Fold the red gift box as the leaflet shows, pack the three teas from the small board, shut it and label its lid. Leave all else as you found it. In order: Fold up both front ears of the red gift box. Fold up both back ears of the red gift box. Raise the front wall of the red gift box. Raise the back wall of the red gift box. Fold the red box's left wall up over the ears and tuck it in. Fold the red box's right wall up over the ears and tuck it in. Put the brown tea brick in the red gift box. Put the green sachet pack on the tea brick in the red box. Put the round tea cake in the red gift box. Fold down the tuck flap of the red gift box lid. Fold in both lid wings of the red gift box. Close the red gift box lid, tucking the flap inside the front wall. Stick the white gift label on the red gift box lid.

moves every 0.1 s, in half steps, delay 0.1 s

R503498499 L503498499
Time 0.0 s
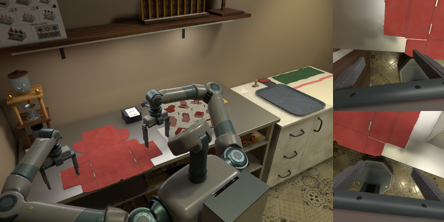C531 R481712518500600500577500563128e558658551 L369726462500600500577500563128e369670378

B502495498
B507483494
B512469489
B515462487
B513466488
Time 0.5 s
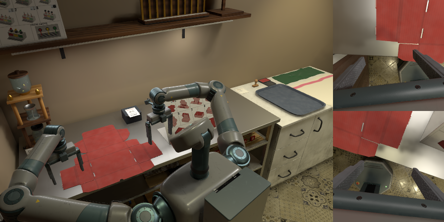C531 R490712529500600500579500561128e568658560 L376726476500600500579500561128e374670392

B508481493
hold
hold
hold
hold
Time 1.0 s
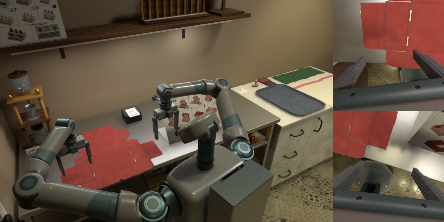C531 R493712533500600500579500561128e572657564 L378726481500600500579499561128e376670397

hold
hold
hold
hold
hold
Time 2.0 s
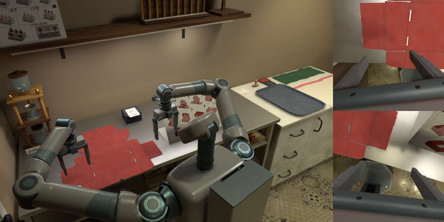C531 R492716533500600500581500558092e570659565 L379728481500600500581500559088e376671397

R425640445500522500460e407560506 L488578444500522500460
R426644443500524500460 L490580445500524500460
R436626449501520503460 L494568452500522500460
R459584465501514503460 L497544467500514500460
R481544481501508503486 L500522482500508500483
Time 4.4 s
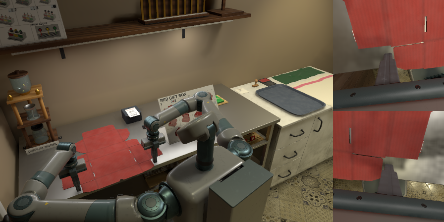C531 R476752521500600500589500545000e548677565 L378752471500600500589500545000e375682386

hold
L504502500500500500500
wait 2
R503502499 L504500500
L506500501
R501500498 L510498503
L513498505
R494500495
R485500490 L510498503
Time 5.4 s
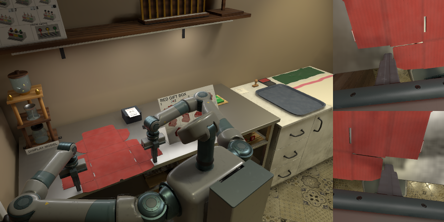C531 R476752521500600500589500545000e548677565 L379752471500600500589500545000e375682386

R485498490
R489496492
R494486495
R496472495
R490454493
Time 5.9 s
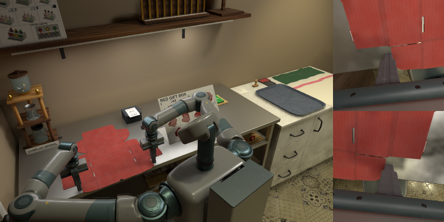C531 R474751520501600501589499545000e545676564 L380752471500600500589500545000e375682386

R485440490e490466493
R472434485498500504500e480460487
R457434478495500509500
R438446468487498525500
R422462459479498545500
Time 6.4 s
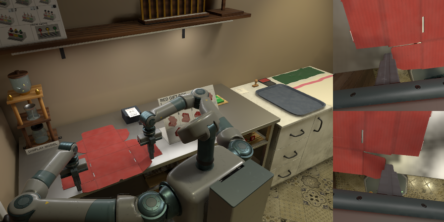C531 R470740518500600500589500545000e542669562 L379752471499600500589501546000e375682386

R408486452472500558500 L507500504501500498500
R405506453472500558500
R410520453479500545500
R417536457e467554494
R433548465495500509500
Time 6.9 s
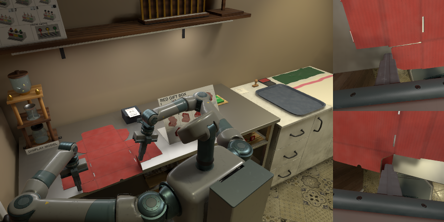C531 R452739508469594484583535543000e544681564 L380752471500600500589500546000e375682386

R450554474501500498500
R468552483503500495500
R480546490503500495500
R490532493 L507498504
L511498506
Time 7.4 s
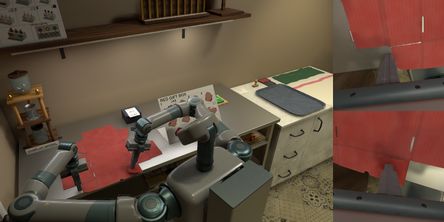C531 R444749504469594484583534543000e535685561 L380752471500600500589500546000e375683386

L512498506
L512494506
L512484506
L515470506
L520454508
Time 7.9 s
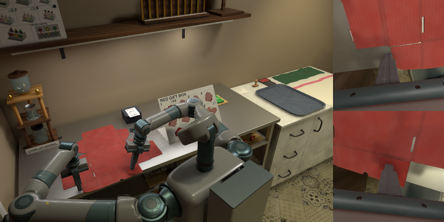C531 R444749504470594485584533543000e535685561 L380751471499600499589501546000e375682387

L526442511e502474514
L536436517e502466517
L551436524504502493500
L568450533513502475500
L584466542522502457500
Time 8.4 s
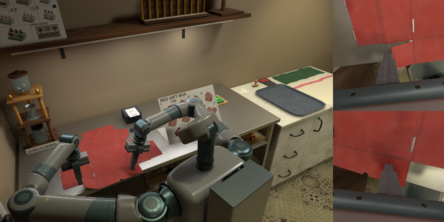C531 R444749504470594485584533543000e535684561 L384740473499600500589501546000e375676389

L597490548527502444500
L597502548530500443500
L593518546523500456500
L588536543515500472500
L572548535506500489500e499520529
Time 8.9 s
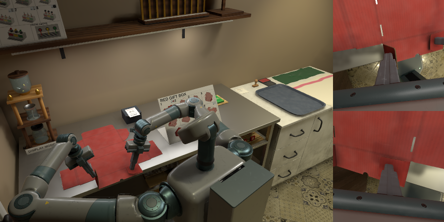C531 R443749504470594485584534543000e535685561 L402739483531594516584466543000e375683388

L556554527499500502500e499514536
L538552518497500505500e500510534
L526546511497500505500
L515532506
hold
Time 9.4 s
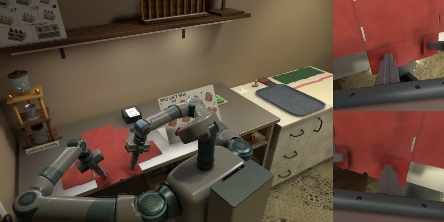C531 R443749504470594485584534543000e535684561 L411749487531594516584465543000e375685393

hold
hold
R513478505498500504500 L490476493499500497500
R528444510497500505500 L476442485500500496500
R549406528 L450404479
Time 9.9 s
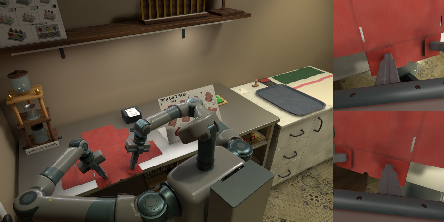C531 R444748505469594484583535543000e537684561 L410747487531594515583465543000e375685392

R565380545500500500500 L431382477502500501500
R570388573506500488500 L407390492495500513500
R566414602510500476500 L385414512488500523500e507446547
R551454632514500469500 L368454542484500530500e510450580
R537490654514500469500 L358488566483500532500
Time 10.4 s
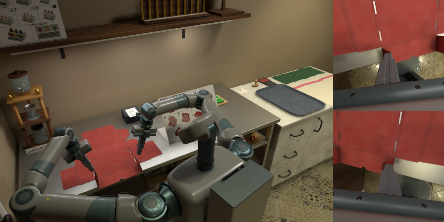C531 R456729520477596488586526544000e548672564 L391729486524596512586473544000e375676394

R521516667515500472500 L356516585484500530500
R510532672514500473500 L361532599486500527500
R495544671512500477500 L370544611489500526500
R485552668511500479500e452522488 L380552618490500524500e549512670
R477556653510500485500e442524486 L396556613492500520500e559518668
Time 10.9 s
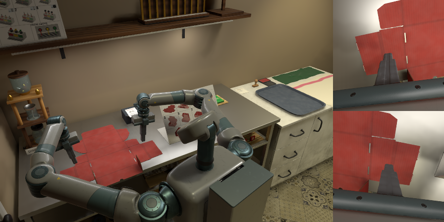C531 R456735552494600495589507546000e545673563 L364734505508600503589491545000e380675421

R477552635511500488500 L412554601493500517500e567524661
R482540595508500493500 L439540570497500514500
L466524539
hold
hold
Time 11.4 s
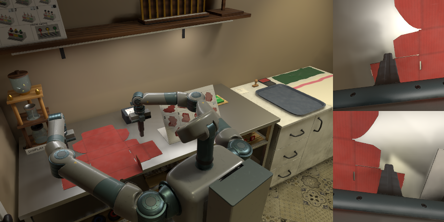C531 R453742571500600499589501546000e538676561 L352742519501600500589499545000e388678441

hold
R500500500
hold
hold
R501498498
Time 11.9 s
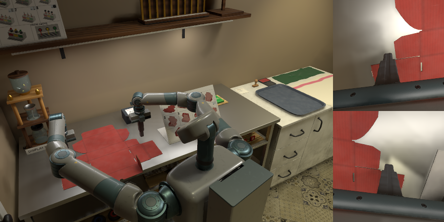C531 R453742571500600500589500546000e538676561 L352742519500600500589500545000e388678441

R499498497
hold
hold
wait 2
R495534497 L506532501
R487566495 L510564503500498500500
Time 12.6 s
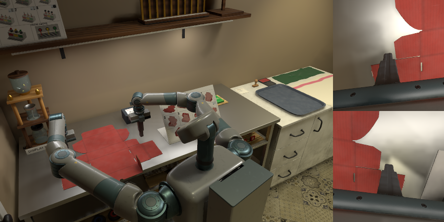C531 R452743571499600500589500546000e538676561 L352742519500600500589500545000e388678441

R485572494 L512570504
R487552495 L512550504
R493522496 L513522505
R498506495 L514506503
R493502492 L512500502
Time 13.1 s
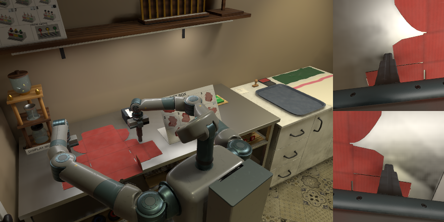C531 R449752570500600500589500546000e535682561 L354752520500600500589500546000e388683441

R486500488
R485500490
R489496492
R492486494
R492472494
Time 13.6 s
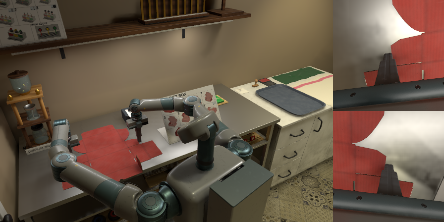C531 R448752569501600500589499546000e533682560 L354752520500600500589500546000e388683441

R489454492
R482440486
R470434480
R457432473496498507500
R437446465487498525500
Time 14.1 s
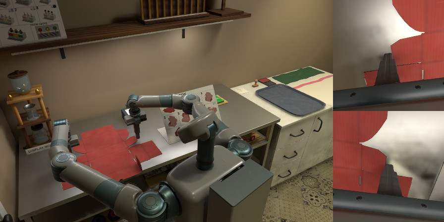C531 R445742567500600500589500546000e529676557 L354752520499600500589501546000e388683441

R421464457478498543500
R407488449473500556500
R404506450472500558500
R410520453479502545500
R417536457
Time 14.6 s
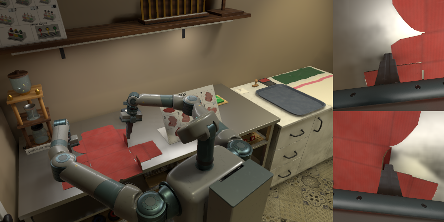C531 R428739558471594485584533544000e532683560 L354752520500600500589500546000e388683441

R433548465495500509500
R449554471501500498500
R467552481503500495500
R481546488
R492530494 L508500502
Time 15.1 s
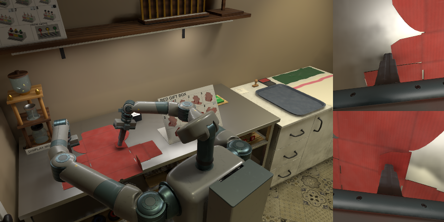C531 R418749553469594484583535543000e524689555 L354752520500600500589500546000e388683441

R497518496501500498500 L512498504
L513498505
L513494505
L513484505
L515470506
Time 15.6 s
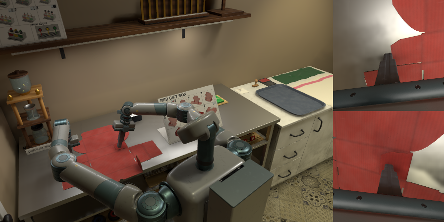C531 R417749553470594484584534543000e522689555 L354752520499600500588501547000e388683441

L520454508
L526442511e510472514
L538436518e514462516
L551436524504502493500e515464519
L570448534512502477500e510488516
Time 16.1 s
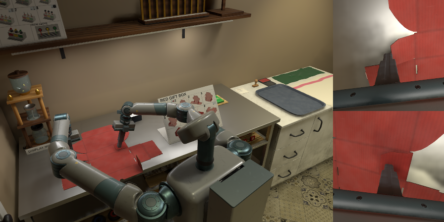C531 R417749553470594484584533543000e522689555 L357741522499600500588501547000e389677442

L586464543522502457500e503514508
L598490549527502444500e501538507
R499512497 L597506548530500443500e494550503
L593520546523500456500e497550501
L587534541515500472500
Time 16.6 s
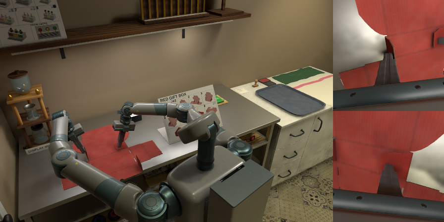C531 R417749553470594484584534543000e522690555 L375738531529595515584468544000e388682442

L572548535506500489500
L557554525499500502500
L540552519497500505500
L528548512497500505500
L515532506
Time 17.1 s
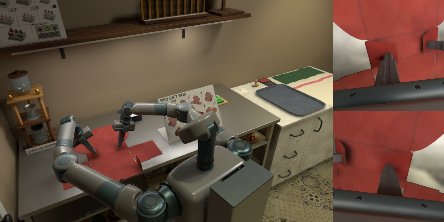C531 R417749553470594484584534543000e522689555 L385748536531594516583465543000e389688443

hold
hold
L504510500
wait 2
R513480505498500504500 L491478495501500498500
R528446512497500505500 L475446487502500496500
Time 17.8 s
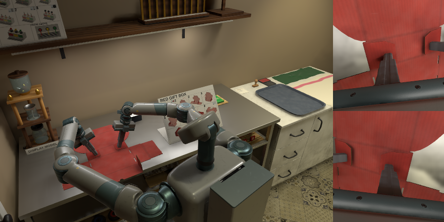C531 R417749553470594484583534543000e523689555 L386749536530594516583466543000e389688444

R553408519498500504500 L452408471
R577382520502500501500e564434529 L443382450500500500500e494438486
R597386505506500489500 L447386425494500511500e485432463
R606410492507500481500 L458408408489502521540e479432444
R590446479504506479500 L496442403490510524540
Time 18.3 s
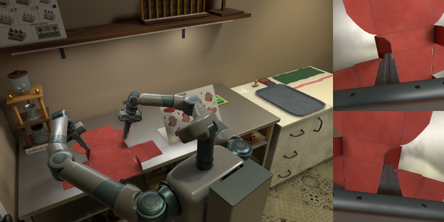C531 R431731556472595486584532544000e535678560 L376731527527595515584469544015e386678437

R567476476497514485500 L539470403491520522540
R547500475489526490500 L586488400495534518540
R535514476484538492500 L617494392497546514530
R530520477479552493500 L639496385501560512500e473494409
R525524477476562494500 L653496379502570510500
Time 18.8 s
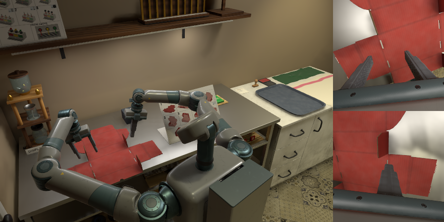C531 R441730551477596485593527525000e542676562 L390727507516598507595482524085e379674418

R524526479474570493500 L662498379503576508500
R522530480472576492500 L667500382503582508500
R521532482470582493500 L668498389503584506500e498494478
R517534484468588492500 L665498399502584505500
R518534487468590492500e539516511 L654498416501580507500
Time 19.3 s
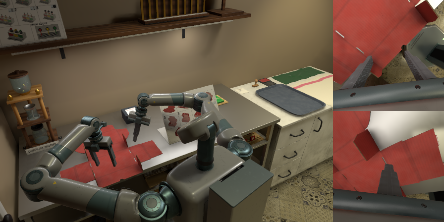C531 R445736548472594480593522471000e549679565 L421727485512599502595490472085e377672408

R516532486468590492500 L645502438501576507500
R515532488470584493500 L637514466502572510500
R513528489473578495500 L636528494502572510500
R511526492478566495500 L641550519502572510500
R508522493479556496500 L641566533502570510500
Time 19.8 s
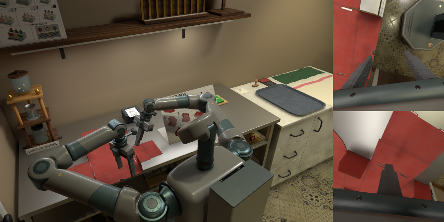C531 R447742546465591480563507423000e556682567 L448730479504600499570497429085e382670424

R505516494486542497500 L626566536503558508500e562524645
R505510496490530497500 L599556531502546505500e555524615
R503504495 L562534519503528504500e535514568
L532518508
hold
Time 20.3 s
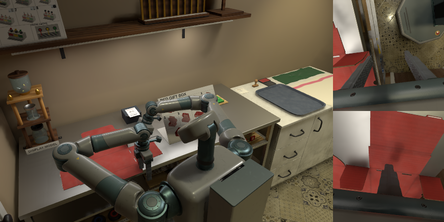C531 R448745545463591481546500411000e558682568 L466741485499600500547500412085e392673446

hold
R501498498
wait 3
L499500497
hold
hold
R501514498 L497500501
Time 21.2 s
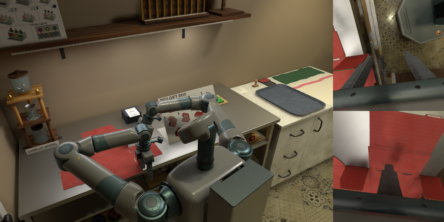C531 R448745545463591481546500411000e558682568 L467741485500600500546500411085e392673446

R501530498 L495498504
R499544497 L494498511
R499548497 L493498514
R499536497 L490494520502500501500
L487486525504500502500
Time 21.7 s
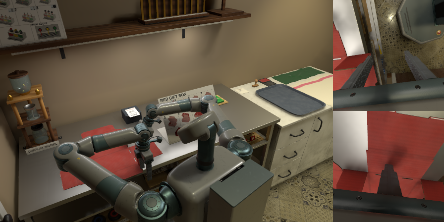C531 R448750545462591481546500411000e558686568 L466741487500600500546500411085e392674446

L482474535507500504500
R501520498498500499500 L476464546511500506500
L468460562516500508500
L461464575518500509500
L456476585520500508500
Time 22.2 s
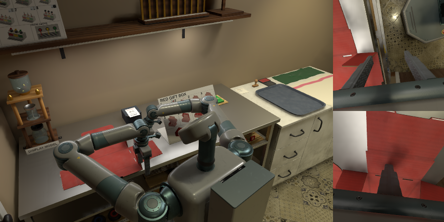C531 R448750545461590481546501411000e558687568 L462735494496600506546507411084e392670446

L454490589519500507500
L454506589519498507500
L456516585516500508500
L456518585
L456512585e510510519
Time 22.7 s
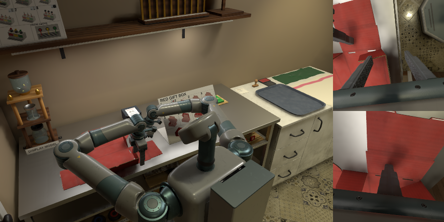C531 R448750545462590480546500411000e558687568 L453734510491598518545520413085e393671447

L458506580500500500500
L460504567499500497500
L454510537500502482500
L448520509505504464500
L450540492508508441500
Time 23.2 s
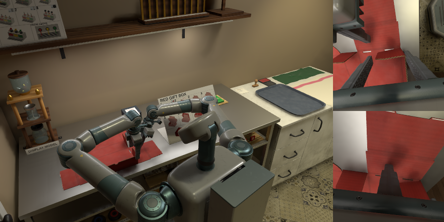C531 R448750545461590480546500411000e558686568 L446735523495598518546518413086e391675446

L460560486513510423500
L473574491517508416500
L482578495517504421500
L489566499513502441500
R501514503502500496540 L496552500
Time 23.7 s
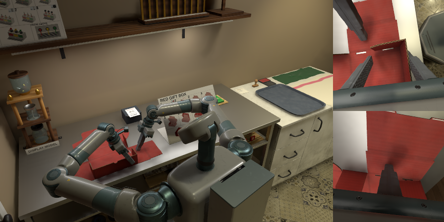C531 R448750545462590480546500411000e558686568 L440747521542587524546502411086e381701425

R497488523507500486540 L499532502
R493462544513500471540
R469444567518500462540
R441436587521500459540
R427454579521500459525
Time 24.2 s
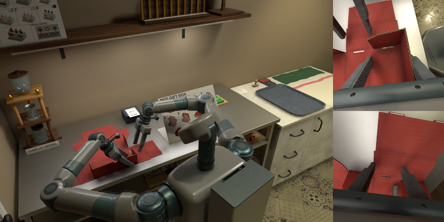C531 R445745552474596487546500411092e544678564 L439750521550581529546503411085e380705422

R426468561520500461500
R429482524518500466500
R434488493516500474500
R454492472511500483500
R479488467
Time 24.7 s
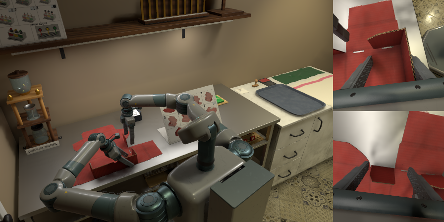C531 R431740560498600498547499411104e515673548 L439750521551581529546503411085e380705422

R504480466
R517470464502500501492
R524462454e525462508
R529460445498500499484e526460507
R533466436e523468508
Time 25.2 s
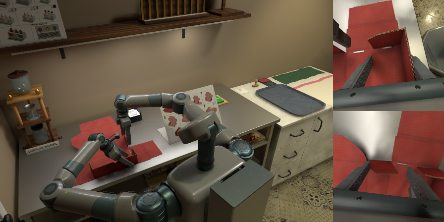C531 R431735553499600502546502411089e518667549 L439750521551581529546503411085e380705421

R537478429496500498487
R538492427
R539506430495498497492
R533518441
R527530453496500498494
